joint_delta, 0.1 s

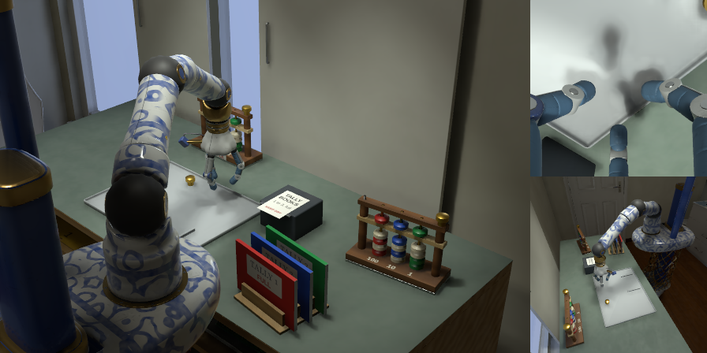R joints -44 64 -19 61 21 57 8, 559 341 70, 0 0 -100, 96 27 0, 48, tips 0 -32 146, 28 16 146, -28 16 147. Torso joints 573. Base. Camera -577 -952 1029, 62 62 -49, 70 -72 -1

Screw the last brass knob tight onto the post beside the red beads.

R500500500500500500500501t500500500i500500500m499500500 B500541499
